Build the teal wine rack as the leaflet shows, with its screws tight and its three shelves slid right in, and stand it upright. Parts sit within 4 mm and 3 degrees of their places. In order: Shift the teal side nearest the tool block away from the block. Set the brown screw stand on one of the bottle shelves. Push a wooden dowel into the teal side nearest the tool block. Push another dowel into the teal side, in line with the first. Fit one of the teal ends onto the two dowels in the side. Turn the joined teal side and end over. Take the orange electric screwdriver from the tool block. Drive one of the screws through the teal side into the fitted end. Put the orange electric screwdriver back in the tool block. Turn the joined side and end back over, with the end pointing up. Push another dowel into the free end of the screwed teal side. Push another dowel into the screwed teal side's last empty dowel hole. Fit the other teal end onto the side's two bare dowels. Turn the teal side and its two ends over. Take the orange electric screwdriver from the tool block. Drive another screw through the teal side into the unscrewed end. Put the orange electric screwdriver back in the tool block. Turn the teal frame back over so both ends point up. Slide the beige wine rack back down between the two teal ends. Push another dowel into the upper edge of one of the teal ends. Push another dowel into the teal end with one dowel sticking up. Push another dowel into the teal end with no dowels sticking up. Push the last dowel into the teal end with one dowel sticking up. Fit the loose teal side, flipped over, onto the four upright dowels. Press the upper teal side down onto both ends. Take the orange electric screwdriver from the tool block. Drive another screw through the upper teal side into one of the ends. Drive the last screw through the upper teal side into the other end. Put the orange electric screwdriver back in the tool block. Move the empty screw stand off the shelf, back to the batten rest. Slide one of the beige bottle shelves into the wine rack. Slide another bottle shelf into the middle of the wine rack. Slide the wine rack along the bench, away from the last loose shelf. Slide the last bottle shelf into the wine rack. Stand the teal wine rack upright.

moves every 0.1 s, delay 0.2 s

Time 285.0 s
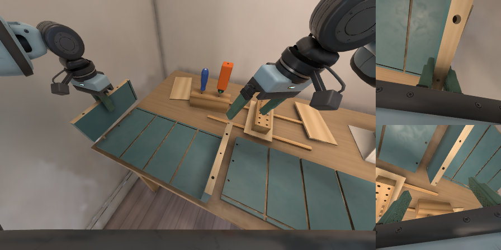C550 R546560309484598514406489467110e623523269 L426583334502600500408501540018e385513270 E500550

L499503501
R501500500
hold
hold
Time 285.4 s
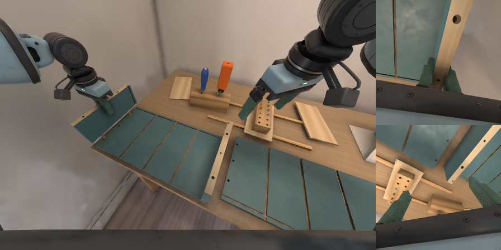C550 R551559309493598516406499466110e623522268 L424586335500600500409500542018e384515271 E500550

hold
hold
R499501500 L500498500
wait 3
L501500500
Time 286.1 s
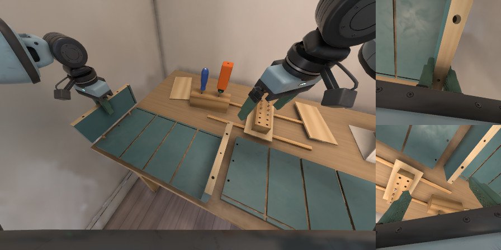C550 R550560309493598516406499466110e622522269 L424586335501600500409500542018e384515271 E500550

L501503501
L502506501
L502507502
L502507501501501501500
L501507500
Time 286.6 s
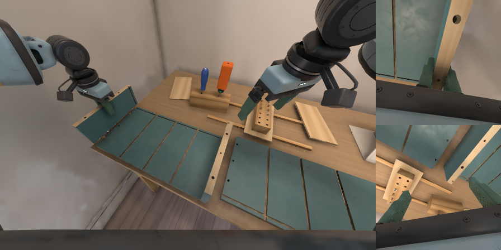C550 R550560309493598516406499466110e622522269 L425589335501600500409500542018e385516272 E500550

L500506500500500500500
L500505500
L500505500
L500505500
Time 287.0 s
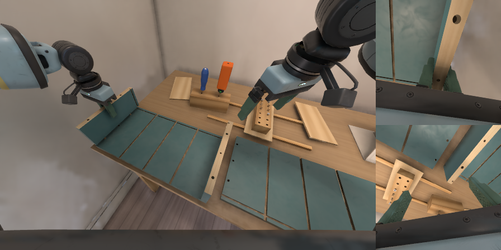C550 R550560309493598516406499466110e622522269 L425591336500600500409500542018e385517272 E500550

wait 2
L500506500
L500508500
L500511500
L500513500
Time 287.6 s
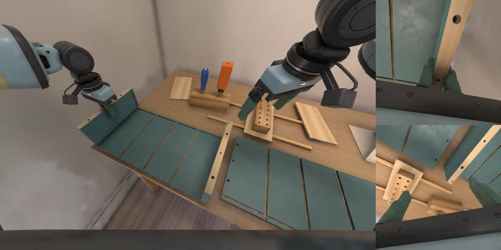C550 R550560309493598516406499466110e622522269 L425591336500600500409500542018e385517273 E500550

L500515500
L500518500
L500519500
L500520500
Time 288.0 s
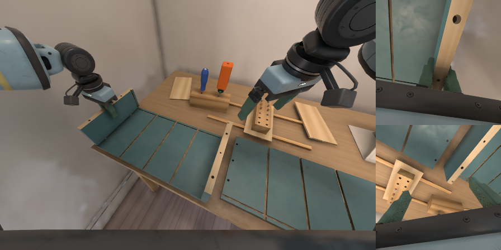C550 R550560309493598516406499466110e622522269 L425592336500600500409500542018e386517273 E500550

hold
hold
hold
L499521498503501499500
L499522497505501498500
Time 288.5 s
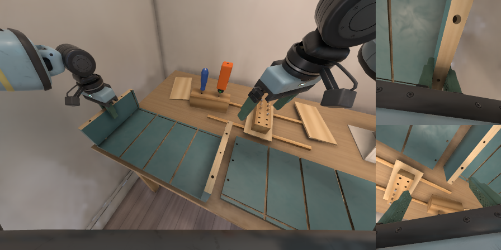C550 R550560309493598516406499466110e622522269 L425593337500600500409500542018e386518274 E500550

L498522497505501498500
L499523497
L500523499497500501500
L501523501492500504500
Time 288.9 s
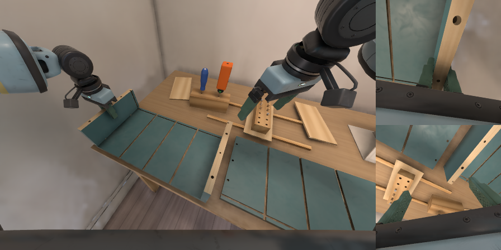C550 R550560309493598516406499466110e622522269 L425593336502600505409500542018e383518272 E500550

L501523502492500504500
L501524502492500504500
L500524501
L498524498
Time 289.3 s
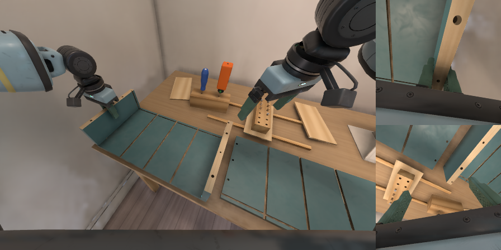C550 R550560309493598517406499466110e622522270 L425594338501600500409500543018e387518275 E500550

L496524494500500501500
L495524492504500499500
L495524492505500498500
R499500501 L495525491504500498500
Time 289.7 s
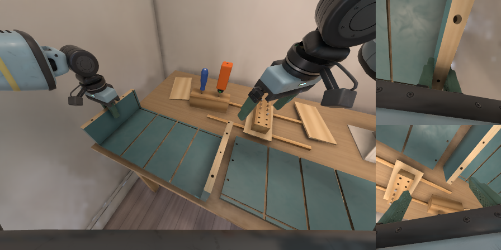C550 R550560309493598516406499466110e622522269 L425594338501600501410500543018e385518274 E500550

hold
L496525493
L497525497496500503500
L498525500491500505500
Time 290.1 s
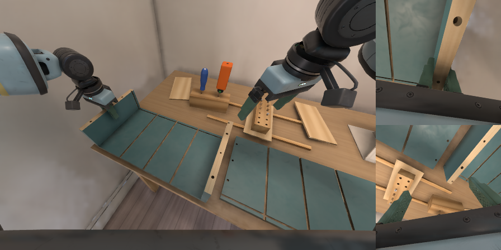C550 R550560309493598516406499466110e622522269 L425594337503600506409500542018e383518272 E500550

L498525500490500505500
L498525500491500505500
L498525500493500504500
L498525500495500503500
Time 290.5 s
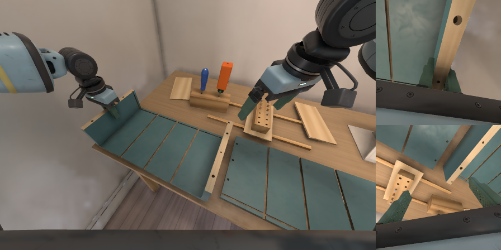C550 R551560310493598517406499466110e622523270 L426595338501600501409500542017e386518275 E500550

L497525498500500501500
L496524496504500499500
L496524495506500498500
L496524495505500498500
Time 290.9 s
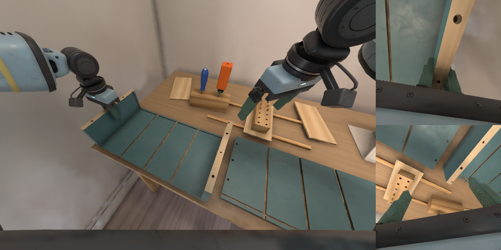C550 R551560309493598517406499466110e622522269 L425595337500600501409500542018e385518274 E500550

L497524496502500500500
L497524497498500501500
L497524498497500502500
L497525498496500502500
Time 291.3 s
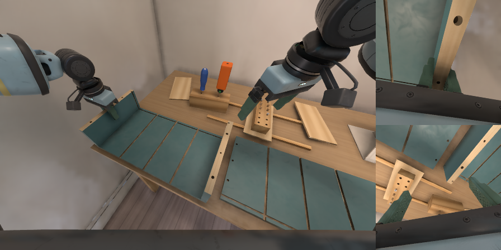C550 R551560309493598516406499466110e622522269 L425595337502600504409500542017e384518273 E500550

L497525497496500502500
hold
hold
L497521497497500502500
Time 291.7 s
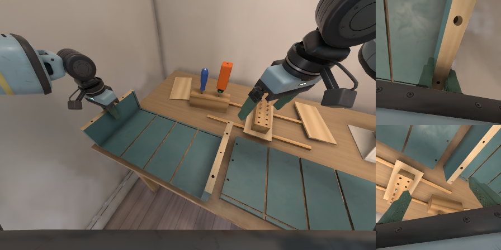C550 R551560310493598517406499466110e622522269 L426595337502600504409500542018e385518273 E500550

L497516497
L496511497498500501500
L496506497499500501500
L497502497500500500500
L497498498
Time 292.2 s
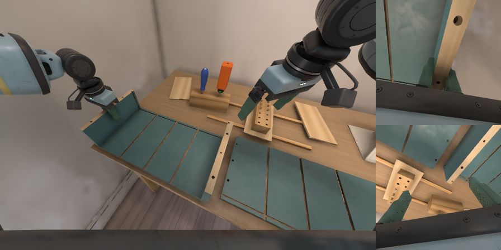C550 R551560309493598516406499466110e622522269 L425595336502600504409500542018e384518272 E500550

hold
L498497499
hold
L499497500
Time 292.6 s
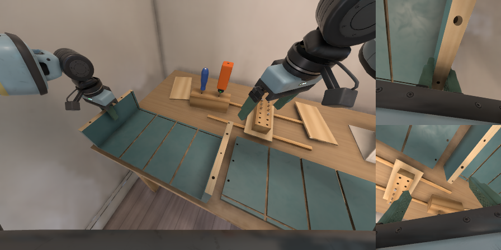C550 R551560309493598516406499466110e622522268 L425595336502600504409501542018e384517271 E500550

L499497500500501500522
hold
hold
hold
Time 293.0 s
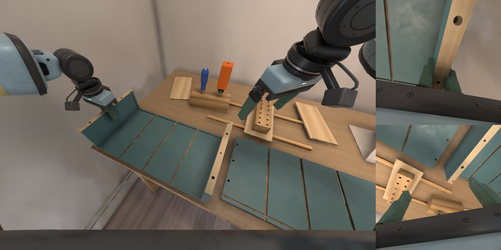C550 R551560309493598516406499466110e622522269 L425594336502600504409500542029e384517271 E500550

hold
L500500500
L500499500
L500494500
L500488499
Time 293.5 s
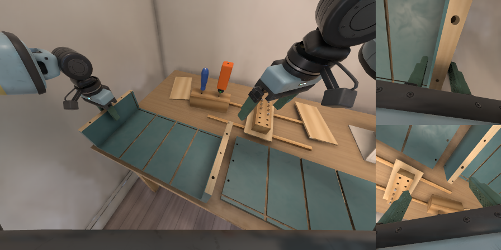C550 R551560309493598516406499466110e622522269 L425594336502600504409501542040e384517271 E500550

L500477499
L500467498
L499462498
L499464498
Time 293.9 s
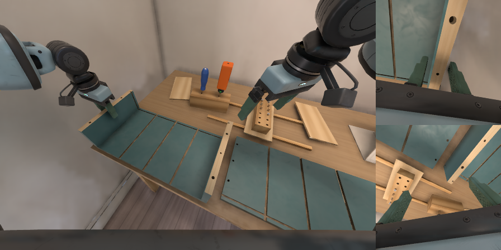C550 R551560309493598516406499466110e622522269 L425586335502600504410501543040e383513269 E500550

L499473499
L500483499
L500492500
hold
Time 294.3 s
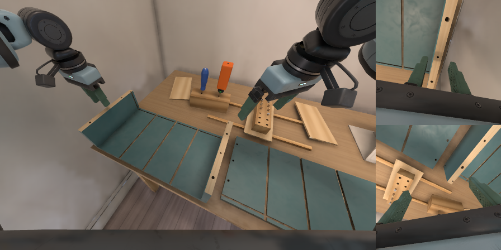C550 R551560309493598516406499466110e622522269 L424573335502600504409501542040e383509267 E500550

hold
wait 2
L500501500
L500502500
hold
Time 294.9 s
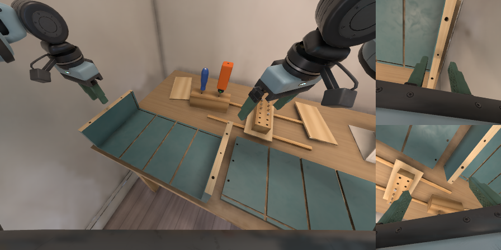C550 R551560309493598516406499466110e622522269 L424572335502600504410501543040e384508267 E500550

L499501500
hold
hold
hold
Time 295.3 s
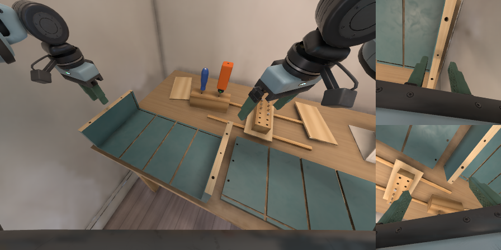C550 R551560309493598516406499466110e622522269 L424572335502600504410501543040e384509267 E500550

B496499495
B489496486
B481493475
B473491466
B465489456
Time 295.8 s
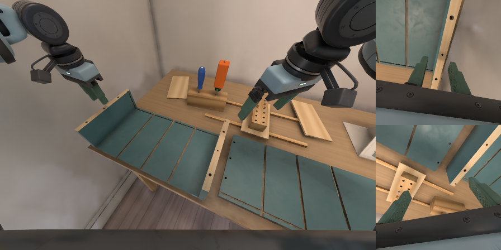C550 R551560309494598516406499466110e623522268 L424572335503600504410501543040e384509266 E500550

B458487448
B451485440
B446484434
B442483428
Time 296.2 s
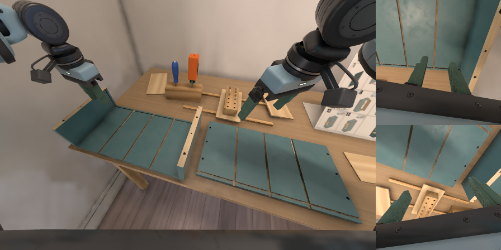C550 R551560309493598516406499466110e623522268 L424572335502600504410501543040e384508266 E500550

B439482424
B437482421
B435481419
B434481418
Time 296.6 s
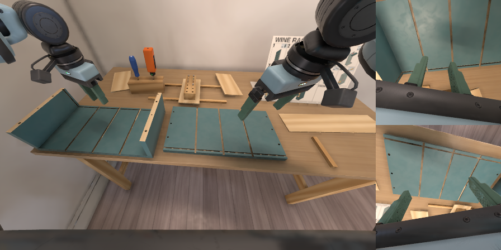C550 R551560309493598516406499466110e622522268 L424572335502600504410501543040e383509267 E500550

B435482419
B438483422
B441483426
R499500501500500499500 B444483431
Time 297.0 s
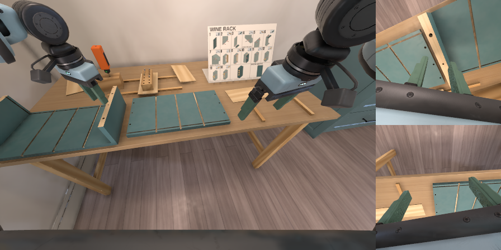C550 R550560309493598516406499466110e622522269 L424572335502600504409500542040e383509267 E500550

B449484437
B455486444
B462488451
B469490460
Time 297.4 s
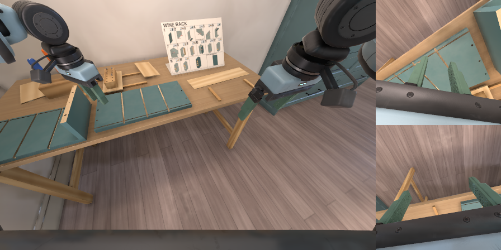C550 R551560310494598517406500466110e622522269 L424572335502600504409500542040e383509267 E500550

B477492470
B484495480
B492497491
hold
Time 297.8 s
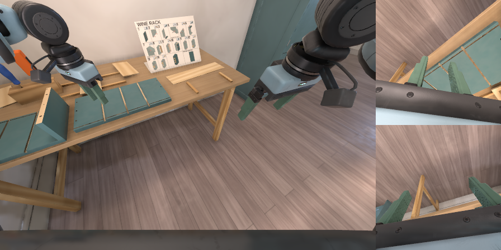C550 R551560309494598517406500466110e622522269 L424572335502600504409500542040e383509267 E500550

hold
hold
hold
hold
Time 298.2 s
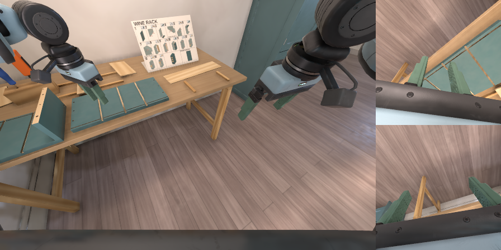C550 R551560309494598516406500466110e622522268 L424572335502600504410501543040e384509266 E500550

hold
hold
R500501500e499508503 L500502500
R500507500e497532511 L500507500e504497500
R500515500e494555517 L500514500e507498500
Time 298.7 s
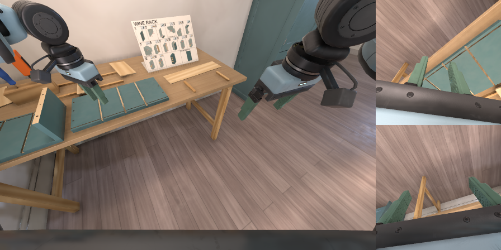C550 R551560309494598516406500466110e622523269 L424572335502600504410501543040e384509267 E500550

R500519501e490561518 L500518501e506503500
R500515500e488553515 L500515500e504505500
Re489537511 Le503500499
hold
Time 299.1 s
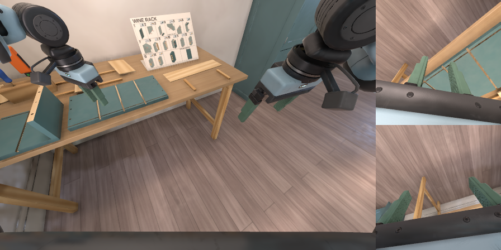C550 R551560308494598516406500466110e619541274 L424573333502600504409501542040e386504265 E500550

hold
hold
hold
L493500497502499501503
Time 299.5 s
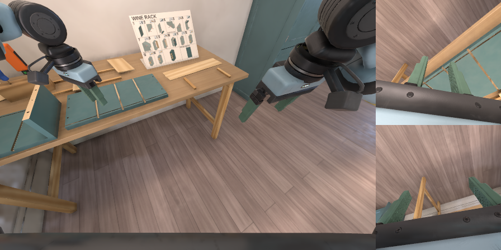C550 R551560308494598516406500466110e617544276 L424572333502600504410501543040e386502265 E500550

L485500492504497502505
L471500485507494504500
L461500480510492505500
L454501476512492505500
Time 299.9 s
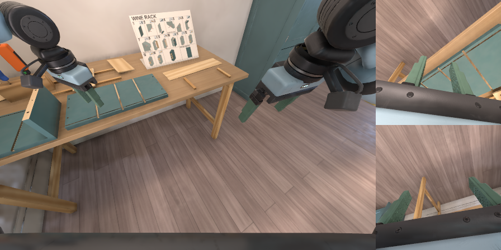C550 R551560308494598516406500466110e617544275 L417572330499600510408495538045e381502258 E500550

R500500500 L452502475513492505500
L452502475513491506500
L453502475512491506500
L457502477512492504500
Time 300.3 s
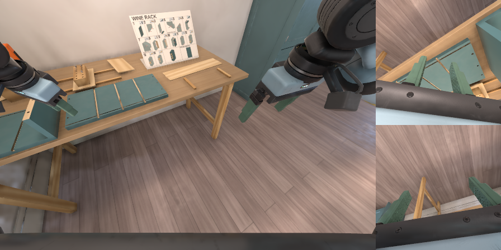C550 R551560308494598516406500466110e617544275 L398573319489595528405482524045e366508238 E500550

L460502480511493503500
L464503482510493503500
L467503483509494504500e493583474
L467504483509494503500e502574475
